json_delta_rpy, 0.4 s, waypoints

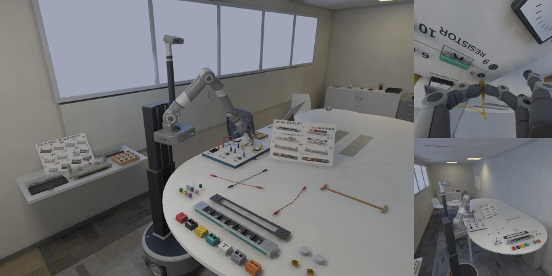R 519 439 56, 55 24 -80, -38 93 2, 4, tips 0 -15 158, 30 94 177, 0 12 162, -30 94 177. Base. Camera 1250 -1362 798, -51 79 -35, 84 54 -2

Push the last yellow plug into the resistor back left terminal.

{"arm": {"position": {"x": -3.7, "y": -5.5, "z": -1.8}, "rotation": {"roll": 0.1, "pitch": -0.1, "yaw": -0.2}, "grip": 0.00, "thumb": {"thumb_x": 0.0, "thumb_y": 13.5, "thumb_z": -8.4}, "index": {"index_x": 0.0, "index_y": 0.2, "index_z": 0.1}, "middle": {"middle_x": 0.0, "middle_y": -26.1, "middle_z": -19.8}, "ring": {"ring_x": 0.0, "ring_y": 0.7, "ring_z": 0.1}}}
